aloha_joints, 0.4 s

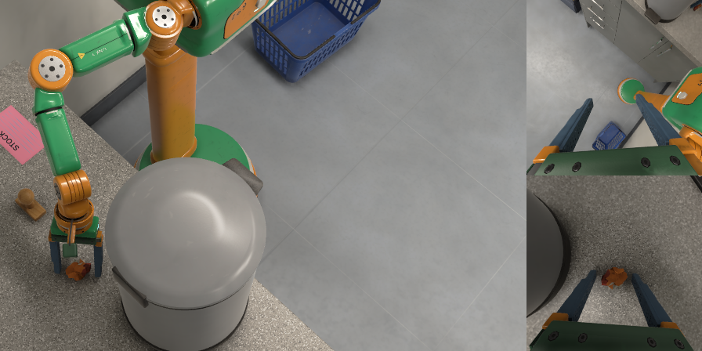R joints 75 111 -100 86 -95 49 31, 220 -562 23, 21 -28 -94, -78 -63 2, 66. L joints 160 36 -131 65 -32 107 -20, 335 188 368, 10 -27 -96, -72 -68 12, 80. Torso joints 857. Camera 694 -752 1472, -22 37 -90, 74 67 10
[2.791, 0.627, -2.294, 1.143, -0.557, 1.876, -0.345, 1.00, 1.304, 1.931, -1.745, 1.508, -1.658, 0.847, 0.546, 0.83, 0.857]

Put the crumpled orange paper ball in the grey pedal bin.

[2.792, 0.627, -2.294, 1.143, -0.557, 1.876, -0.345, 1.00, 1.304, 1.931, -1.742, 1.507, -1.657, 0.851, 0.545, 0.45, 0.857]
